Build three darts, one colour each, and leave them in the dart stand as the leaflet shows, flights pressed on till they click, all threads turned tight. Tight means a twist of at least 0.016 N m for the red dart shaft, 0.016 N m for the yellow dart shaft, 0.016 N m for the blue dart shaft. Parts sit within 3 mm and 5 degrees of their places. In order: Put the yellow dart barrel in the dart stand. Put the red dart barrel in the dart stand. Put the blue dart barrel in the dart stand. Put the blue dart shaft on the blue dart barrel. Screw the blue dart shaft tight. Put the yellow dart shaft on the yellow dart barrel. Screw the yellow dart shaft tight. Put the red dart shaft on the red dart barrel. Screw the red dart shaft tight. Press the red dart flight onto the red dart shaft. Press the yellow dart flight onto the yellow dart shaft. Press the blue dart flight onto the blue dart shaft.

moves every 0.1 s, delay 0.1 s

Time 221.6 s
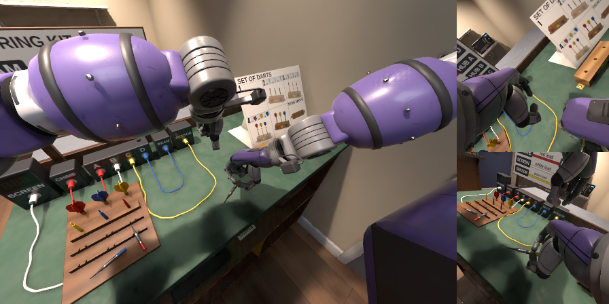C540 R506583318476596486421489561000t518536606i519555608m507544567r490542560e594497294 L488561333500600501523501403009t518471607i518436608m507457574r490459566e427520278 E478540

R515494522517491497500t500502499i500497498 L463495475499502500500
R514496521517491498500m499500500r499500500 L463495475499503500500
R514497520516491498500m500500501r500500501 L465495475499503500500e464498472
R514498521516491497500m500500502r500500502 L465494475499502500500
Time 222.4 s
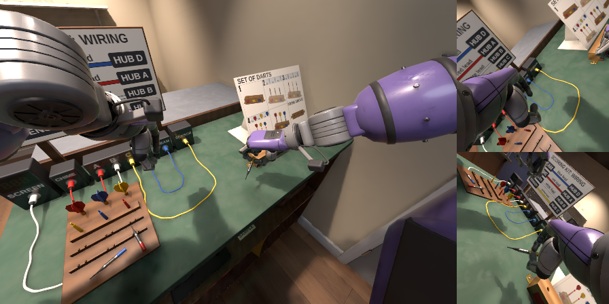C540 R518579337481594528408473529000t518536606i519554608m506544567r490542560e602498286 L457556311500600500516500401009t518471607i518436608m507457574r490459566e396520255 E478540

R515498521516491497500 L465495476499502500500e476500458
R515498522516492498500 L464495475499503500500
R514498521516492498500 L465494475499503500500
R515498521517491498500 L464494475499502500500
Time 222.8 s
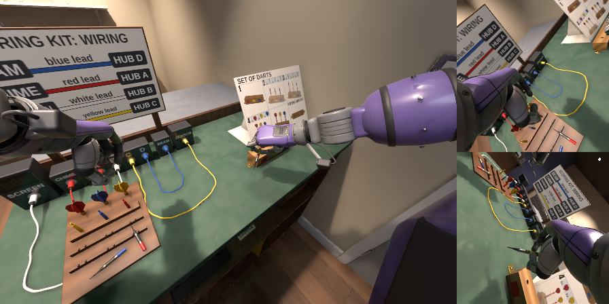C540 R525578347479586547405471510000t518536606i519554608m506544567r490542560e607504284 L442554301500600501512501401009t518471607i518436608m507457574r490459566e385521236 E478540

R515499521517491497500 L463495475500502500500
R515499522517492497500 L464495475500503500500
R515499522516492498500 L465495475499503500500
R516499522516491498500 L472496481
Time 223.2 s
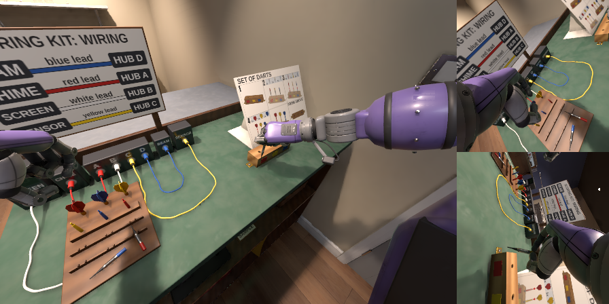C540 R531576357475573564404475491000t518536606i519554608m506544567r490542560e611511282 L427551290500600501508501400009t518471607i518436608m507457574r490459566e379524215 E478540

R516499522516491498500 L486498491
R515499522517491498500 L497499498500500500500
R515500522517492498500
R516499523517492498500
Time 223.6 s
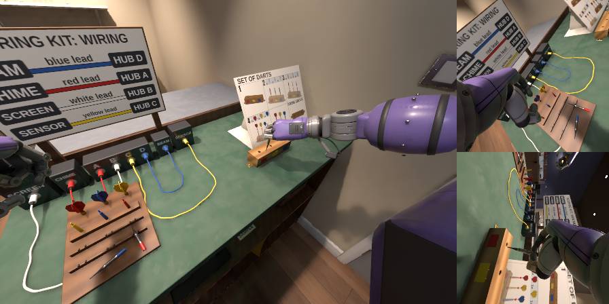C540 R537575366467556576406482472000t518536606i519554608m506544567r490542560e613520282 L421550286500600500507500400009t518471607i518436608m507457574r490459566e378525205 E478540

R516499523517491498500
R511499517513493498500
R505499509
R501499502
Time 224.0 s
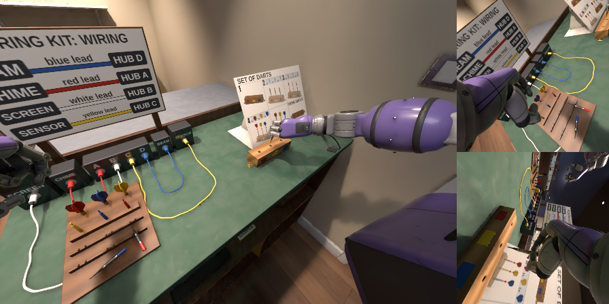C540 R542574374460541582409492459000t518536606i519554608m506544567r490542560e611524285 L421550286500600500507500400009t518471607i518436608m507457574r490459566e378525205 E478540

hold
hold
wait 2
L499501500
hold
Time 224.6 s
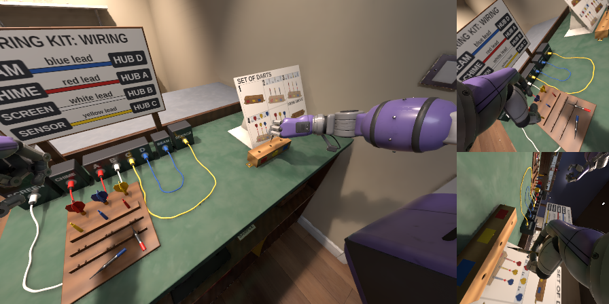C540 R543574375460541582409492460000t518536606i519554608m506544567r490542560e611524286 L421550287500600500507500400009t518471607i518436608m507457574r490459566e379525205 E478540

hold
hold
R500508500497499497500
R499515500495498495500
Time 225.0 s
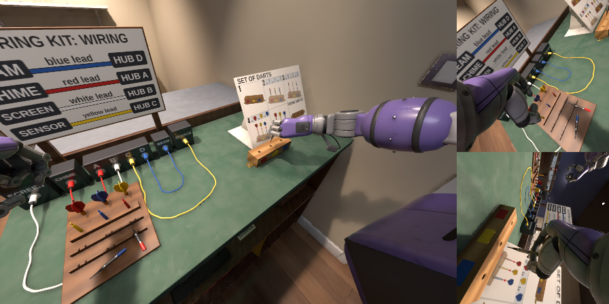C540 R543575375460541582409492460000t518536606i519554608m506544567r490542560e611524286 L421551287500600500507500400009t518471607i518436608m507457574r490459566e379525205 E478540

R499520500496499496500
R500521500
R500518499
R500514500
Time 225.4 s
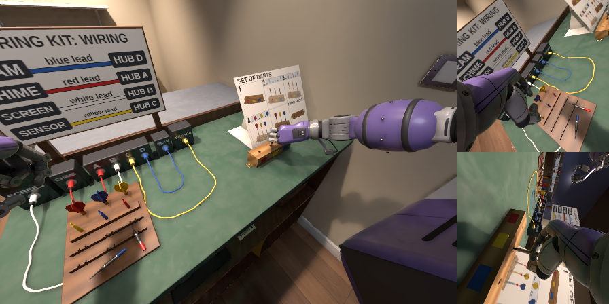C540 R542583374461547579409495459000t518536606i519554608m506544567r490542560e608523289 L421551287500600500507500400009t518471607i518436608m507457574r490459566e379525205 E478540

R500512500
R500510500
R500506500
R500502500
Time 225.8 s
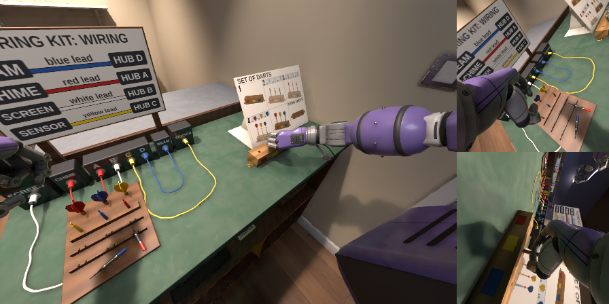C540 R542588374461547579409495459000t518536606i519554608m506544567r490542560e607525291 L421551287500600500507500400009t518471607i518436608m507457574r490459566e379525205 E478540

hold
hold
hold
Re495491505 Le499500500
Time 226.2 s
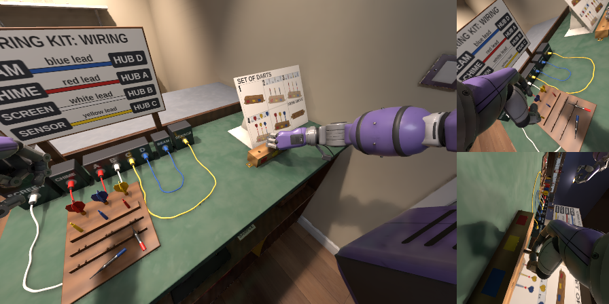C540 R542588375461547580409495459000t518536606i519554608m506544567r490542560e607525291 L421551287500600500507500400009t518471607i518436608m507457574r490459566e379525205 E478540

Re491485508
Re489483509
Re488484509 Le501498499
Re486484511
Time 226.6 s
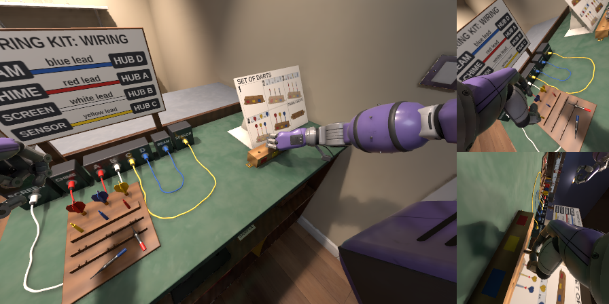C540 R542588374461547579409495459000t518536606i519555608m506544567r490542560e604520294 L421551287500600500507500400009t518471607i518436608m507457574r490459566e379525205 E478540

Rt501503499e485482510
Rt501502499e483483511
R500500500t500501500i500499500
Rt499500500i500501500
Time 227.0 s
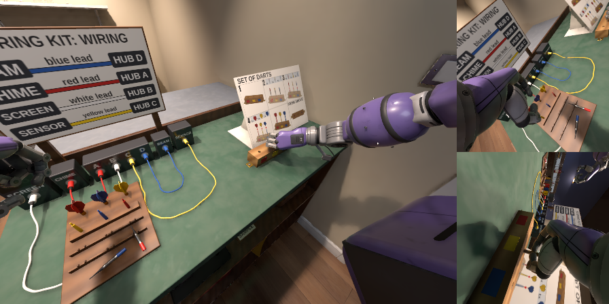C540 R542588374461547579409495459000t518536606i519555608m506544567r490542560e598513298 L421551286500600500507500400009t518471607i518436608m507457574r490459566e379524204 E478540

Rt500499500 L500499500
Rt500498500i500502500
Rt500497500i500503500
Rt500493500i499508500m500500502r500499502
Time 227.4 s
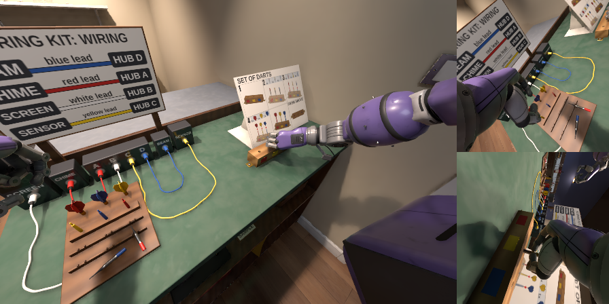C540 R542588374461547579409495459000t518535606i519556608m506544567r490542560e597512298 L421550286500600500507500400009t518471607i518436608m507457574r490459566e379524204 E478540

Rt500494501i499508500m500499504r500499504
Rt500497500m500499505r500499504
Rm500500504r500499504
Rm500500503
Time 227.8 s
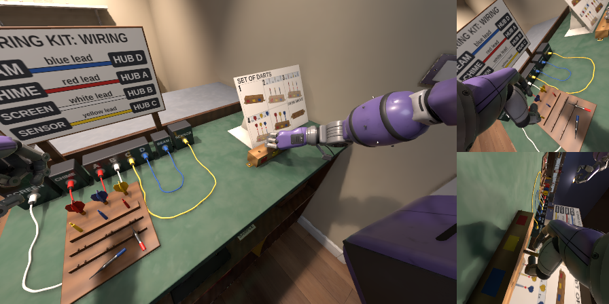C540 R542588374461547579409495459009t518529607i518565608m506543572r490541564e597512298 L421550286500600500507500400009t518471607i518436608m507457574r490459566e379524204 E478540

R500499500
hold
R500497499
R501493499
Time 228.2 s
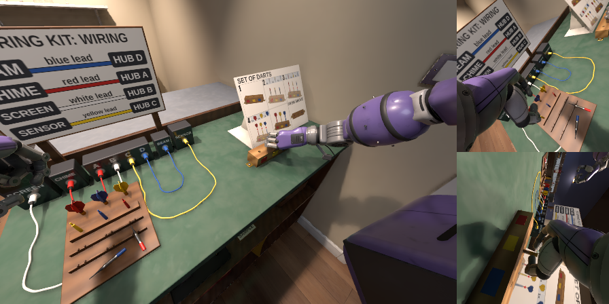C540 R542587374461547579409495459009t518530606i518565608m506543574r490540566e597512298 L421550286500600500507500400009t518471607i518436608m507457574r490459566e379524204 E478540

R502487497e500488496
R503481495e501485494
R503474493 L500500500
R504470490499500500500
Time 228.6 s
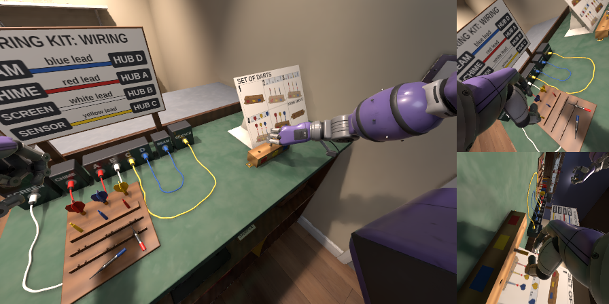C540 R543581373461547579409495459009t518530606i518565608m506543574r490540566e598507296 L421551287500600500507500400009t518471607i518436608m507457574r490459566e379524204 E478540

R501470486496503501500
R496476483492508501500
R492484483489511502500
R489488483488512502500
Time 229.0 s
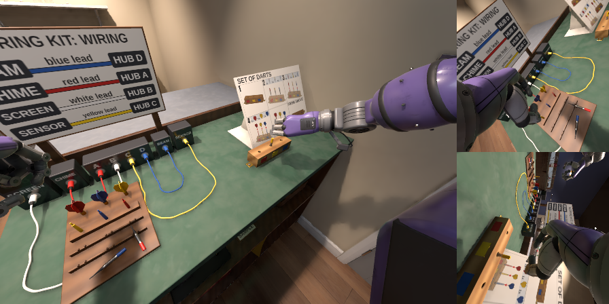C540 R543570367467552578406491466009t518530606i518565608m506543574r490540566e600497288 L421550287500600500507500400009t518471607i518436608m507457574r490459566e379524205 E478540

R489490483487513502500
R489490483487513503500
R489490483487513503500
R488491483487513502500e498486487
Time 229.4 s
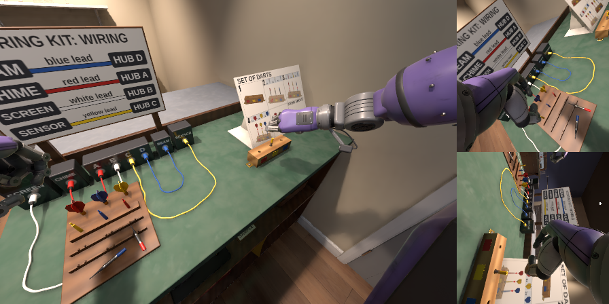C540 R539566359479566572402482487009t518530606i518565608m506543574r490540566e600490282 L421551287500600500507500400009t518471607i518436608m507457574r490459566e379524205 E478540

R488491483487513502500e499488488
R489491483487513503500
R489490484487513503500
R489492484487512502500e533539488
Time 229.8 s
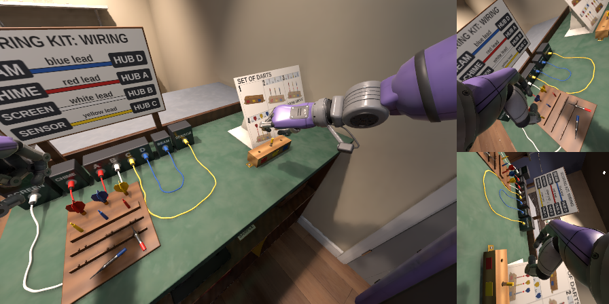C540 R535563352490578562403479511009t518530606i518565608m506543574r490540566e601486276 L421551287500600500507500400009t518471607i518436608m507457574r490459566e379524205 E478540

R488491483487512502500e535550492
R489491483487513503500e518531498
R490490484488514502500e503507501
R489491484488513502500
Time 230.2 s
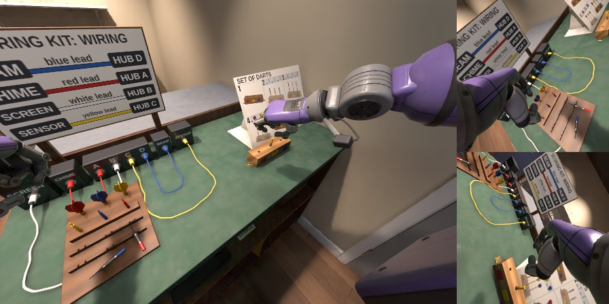C540 R530559344496588547408479533009t518530606i518565608m506543574r490540566e611500272 L421550287500600500507500400009t518471607i518436608m507457574r490459566e378524204 E478540

R489492484487513502500
R490492484487513503500
R489491484487513503500
R489491484487513502500
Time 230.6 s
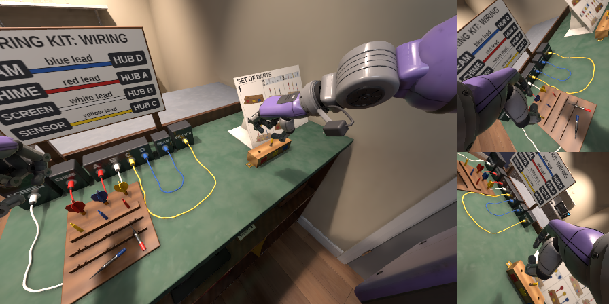C540 R526556336501595530417484553009t518530606i518565608m506543574r490540566e609496274 L421551287500600500507500400009t518471607i518436608m507457574r490459566e379524205 E478540

R489491484487513502500
R490491484487513503500
R490492484487513503500
R490492484487513503500
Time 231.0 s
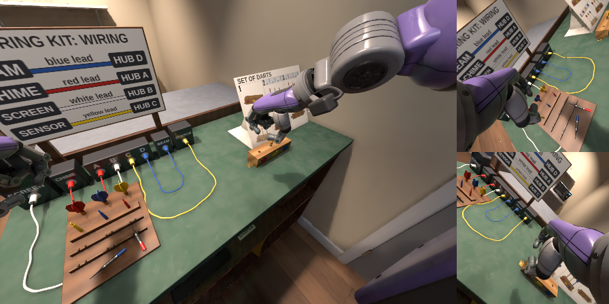C540 R521552329501599511429493571009t518530606i518565608m506543574r490540566e604488274 L421551287500600500507500400009t518471607i518436608m507457574r490459566e379524205 E478540

R493494489490509502500
hold
hold
R500500500
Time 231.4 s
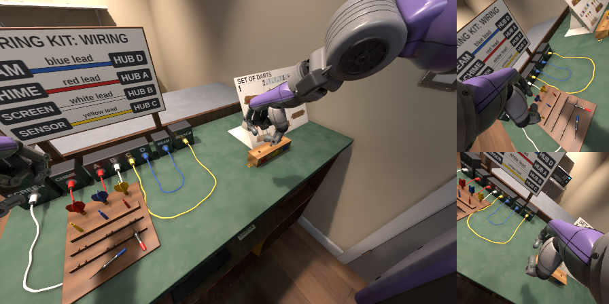C540 R519550325500600500437500578009t518530606i518565608m506543574r490540566e600483274 L421551287500600500507500400009t518471607i518436608m507457574r490459566e379524205 E478540

hold
hold
B500499500
B499496500
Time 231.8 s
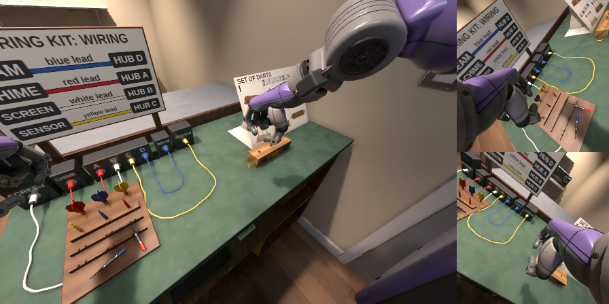C540 R519550325500600500437500578009t518530606i518565608m506543574r490540566e600483274 L421551287500600500507500400009t518471607i518436608m507457574r490459566e379524205 E478540

B499491501
B498487501
B498483501
B497480501
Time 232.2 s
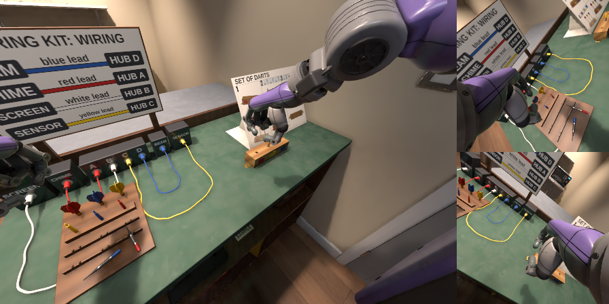C540 R519550325500600500437500578009t518530606i518565608m506543574r490540566e599483273 L421551287500600500507500400009t518471607i518436608m507457574r490459566e378524204 E478540

B497476502
B496473502
B496470502
B495468502
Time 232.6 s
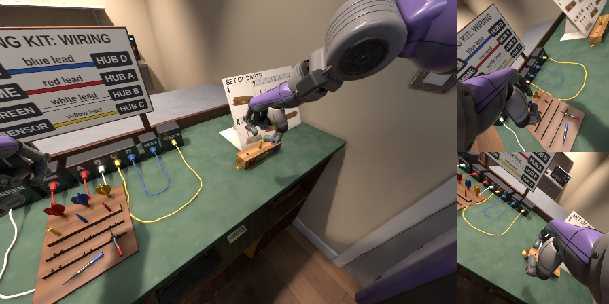C540 R519550325500600500437500578009t518530606i518565608m506543574r490540566e598483273 L421551287500600500507500400009t518471607i518436608m507457574r490459566e377524204 E478540

B495465503
B495464503
B495462503
B494461503
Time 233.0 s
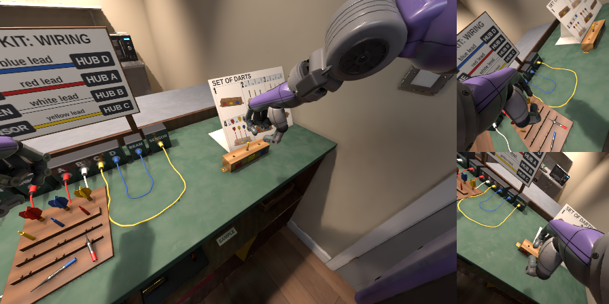C540 R519550325500600500437500578009t518530606i518565608m506543574r490540566e598483273 L421551287500600500507500400009t518471607i518436608m507457574r490459566e377524204 E478540

B494460503
B494461503
B495462502
B495462502
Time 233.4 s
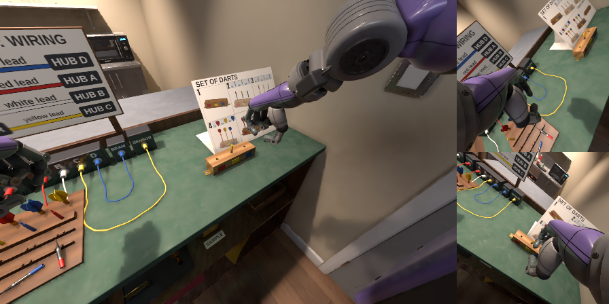C540 R519550325500600500437500578009t518530606i518565608m506543574r490540566e598483273 L421551287500600500507500400009t518471607i518436608m507457574r490459566e376524204 E478540

B495463503
B495465503
B495468502
B496470502
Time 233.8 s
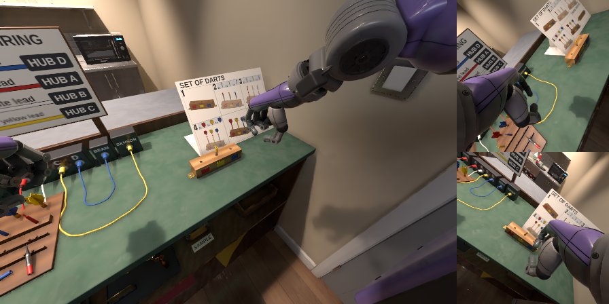C540 R519550325500600500437500578009t518530606i518565608m506543574r490540566e598483273 L421551287500600500507500400009t518471607i518436608m507457574r490459566e377524204 E478540

B496473502
B497476502
B497479501
B498483501
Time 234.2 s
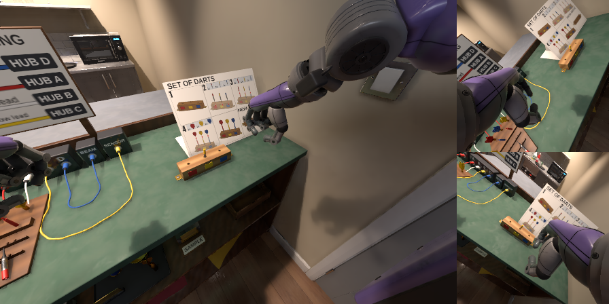C540 R519550325500600500437500578009t518530606i518565608m506543574r490540566e599483273 L421551287500600500507500400009t518471607i518436608m507457574r490459566e377524204 E478540

B498487501
B498491501
B499495501
hold
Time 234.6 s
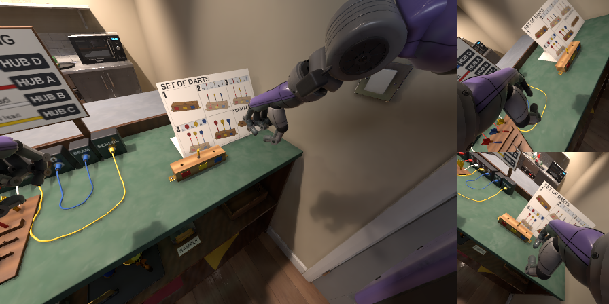C540 R519550325500600500437500578009t518530606i518565608m506543574r490540566e599483273 L421551287500600500507500400009t518471607i518436608m507457574r490459566e378524204 E478540

hold
E501500
E515498
E542494
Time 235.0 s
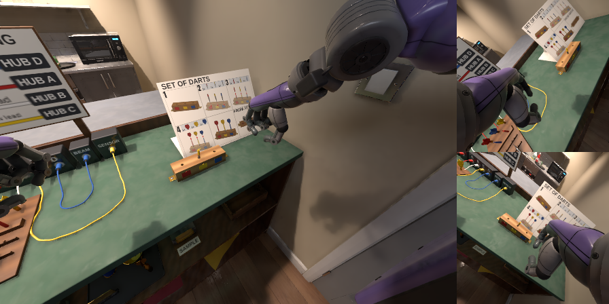C540 R519550325500600500437500578009t518530606i518565608m506543574r490540566e600483273 L421551287500600500507500400009t518471607i518436608m507457574r490459566e379524205 E479540

E576489
E608485
E627482
E634481
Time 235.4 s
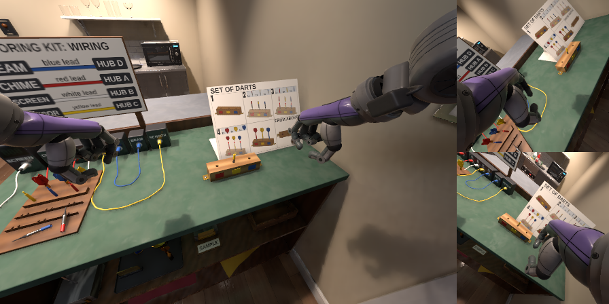C537 R548551313500600500465500594009t518530606i518565608m506543574r490540566e609484239 L443552308500600500475500403009t518471607i518436608m507457574r490459566e377525244 E497538

E624482
E601486
E565491
hold
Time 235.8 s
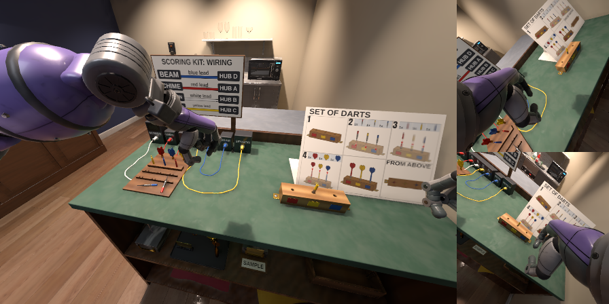C533 R583553278500600500515500599009t518530606i518565608m506543574r490540566e600485184 L489553325500600500431500427009t518471607i518436608m507457574r490459566e400527301 E526533

hold
hold
hold
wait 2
R513504513500498500500 L497506504498493499500t500498499i500501500
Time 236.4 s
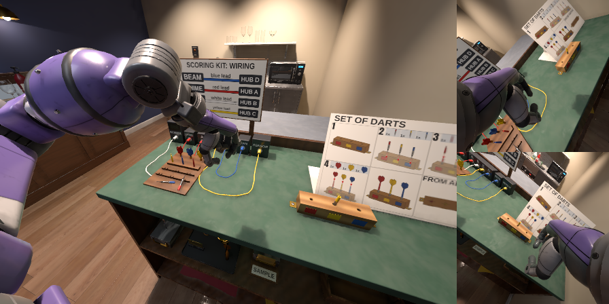C533 R586553271500600500523500597009t518530606i518565608m506543574r490540566e596486176 L496553325500600500426500433009t518471607i518436608m507457574r490459566e405527308 E530533

R526508526500495500500 L495512509496485499500t500497499i500502500
R532511532500494500500 L494515511495482499500t500499500
R533510533500494500500 L494515511496482499500t500498499i500502499r500500499
R533510532500494500500 L493515510496481499500t500501500i500500501r500501500
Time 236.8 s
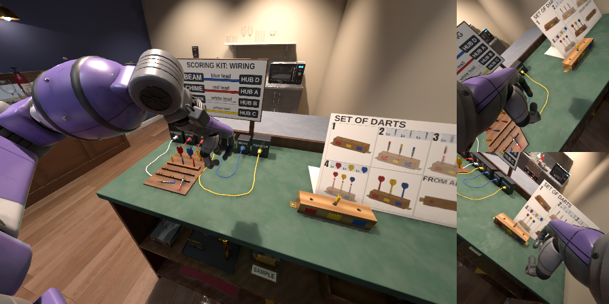C533 R595556280500600500517500599009t518530606i518565608m506543574r490540566e600488184 L494557328502600495438497421007t518469606i518437608m507457574r490459566e405528308 E530533

R531510531501494500500 L493515510496482499500i500500501
R532510532501494499500 L493515510496482499500
R533510532501494499500 L492515510497482499500i500500499
R532509532501495500500 L493514510497482498500r500499500
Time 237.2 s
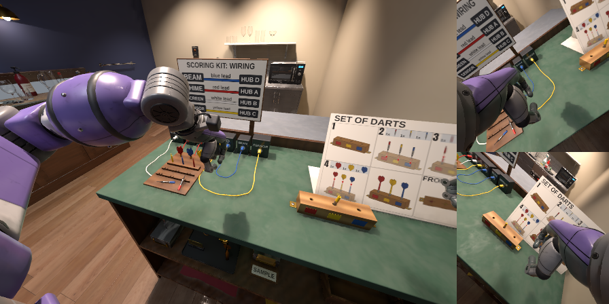C532 R609560294500600500508500600009t518530606i518565608m506543574r490540566e606494198 L491564332505599490462493408007t518469606i518437608m507457574r490460566e405530308 E530533

R532510532501495500500 L492515510498481498500
R532510532501494499500 L491514510498481498500
R529509529501494499500 L491514509499482498500
R518506518 L490514509499482498500
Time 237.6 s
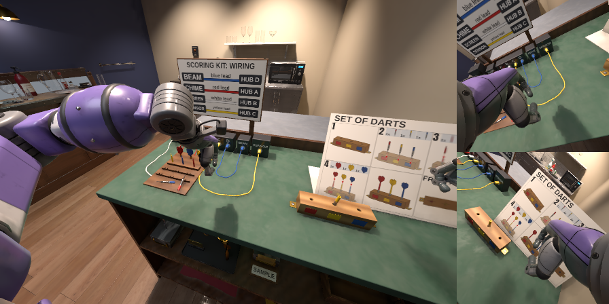C533 R622564307500600500500500600009t518530606i518565608m506543574r490540566e609503212 L488570336511599489488490401007t518469606i518437607m507457574r490459566e405532308 E530533

L490514508499482499500
R501499501 L489514508500481499500
R500499500500500500500 L490514508501481498500e501501501
R500500500 L489513509501482498500
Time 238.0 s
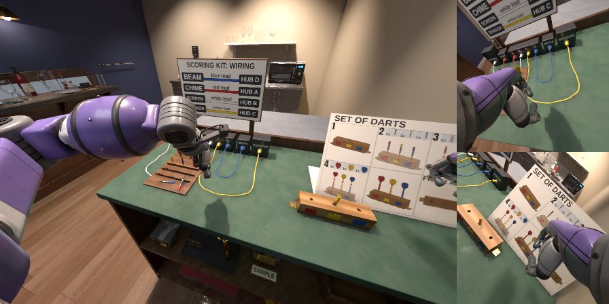C532 R627566312500600500497500600009t518530606i518565608m506543574r490540566e609507218 L484576340516598491515489402007t518469606i518437607m507457574r490459566e405534308 E530533

L488513509502482498500
L488513508502482498500
L487513507503481498500
L487512507503482498500
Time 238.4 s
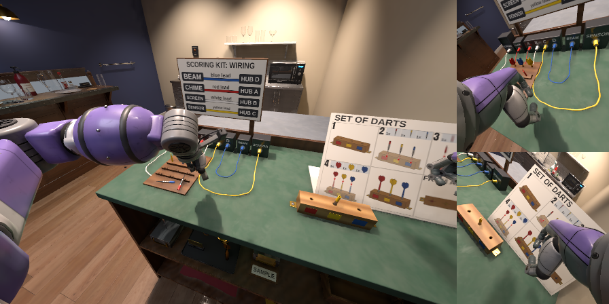C533 R627565312500600500496500600009t518530606i518565608m506543574r490540566e609507218 L479581344521598499540490409007t518469606i518437607m507457574r490459566e405534308 E530533

L487512506504482498500
L487512506504482498500
L486512506505482498500
L485511506505482498500
